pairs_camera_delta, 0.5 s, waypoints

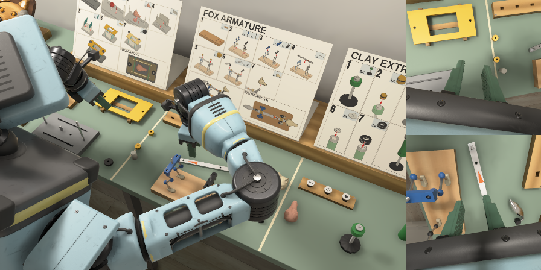R -23 38 1132, 2 65 76, 31 -72 61, 32. L -298 -99 1172, 33 38 86, 65 57 -50, 30. Base. Camera 991, -3 -65 -76

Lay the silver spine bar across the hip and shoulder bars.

R: position x=+19 y=+25 z=+56 rotation rx=+0.2 ry=-1.7 rz=-2.2 | L: position x=+0 y=+1 z=+1 rotation rx=-0.1 ry=+0.0 rz=+0.0 | base forward=+0 left=+0 turn_left=+0.0
